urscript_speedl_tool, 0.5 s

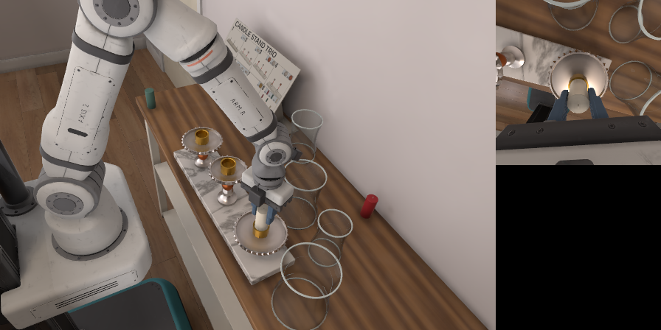R 77 704 551, 0 100 0, 77 0 -64, 32. Base. Camera 865, 4 70 71, 100 -6 0

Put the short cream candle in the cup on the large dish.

speedl(in_tool([0.000, 0.000, 0.001, 0.00, 0.00, 0.00]), a=5)
rq_move(134)
set_base([0.000, 0.000, 0.000])
